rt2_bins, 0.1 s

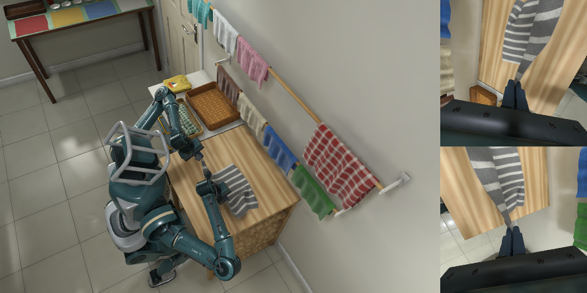R 343 -223 272, 47 0 -88, 88 0 47, 2. L 348 36 272, 48 0 -87, -87 1 -48, 2. Base. Camera -5 -724 1510, 31 50 -81, 88 -48 3

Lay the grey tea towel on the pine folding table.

0 121 128 121 130 138 128 248 122 128 121 129 138 128 248 128 128 128
